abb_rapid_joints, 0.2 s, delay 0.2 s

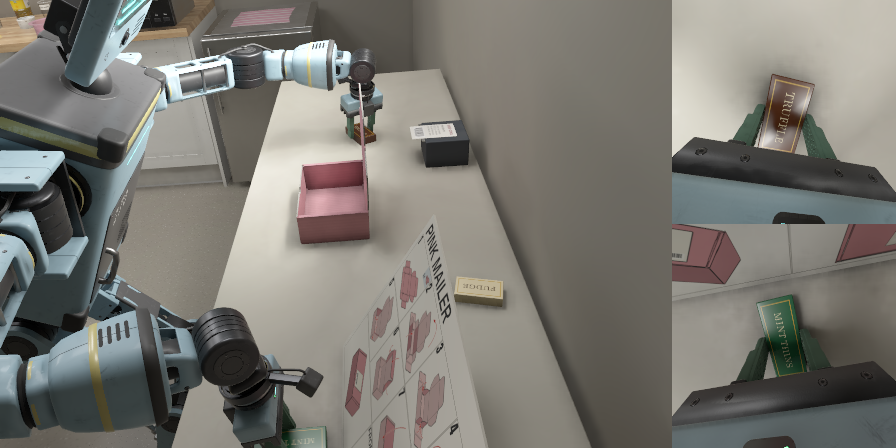R joints 111 91 -92 111 -97 70 -158, 433 -509 862, 21 0 -98, -1 -100 0, 45. L joints 113 42 -88 50 78 -92 120, 627 475 861, -8 19 -98, 93 37 0, 52. Torso joints 386. Base. Camera 542 -958 1537, -1 82 -57, 99 -5 -9
T_ROB_R: MoveAbsJ [111.2,90.8,-91.7,110.5,-97.4,70.1,-158.2], vmax, fine, tool0;
T_ROB_R: g_MoveTo 44.9;
T_ROB_L: MoveAbsJ [112.5,41.5,-88.0,49.8,77.9,-91.5,120.4], vmax, fine, tool0;
T_ROB_L: g_MoveTo 52.4;
Set_torso [385.8];
Set_base [0.0,0.0,0.0];

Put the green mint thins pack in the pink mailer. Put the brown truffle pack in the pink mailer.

T_ROB_R: MoveAbsJ [112.6,91.2,-89.4,111.1,-96.0,73.5,-158.5], vmax, fine, tool0;
T_ROB_R: g_MoveTo 41.9;
T_ROB_L: MoveAbsJ [112.5,41.6,-88.0,49.9,77.9,-91.5,120.4], vmax, fine, tool0;
T_ROB_L: g_MoveTo 49.4;
Set_base [0.0,0.2,0.0];
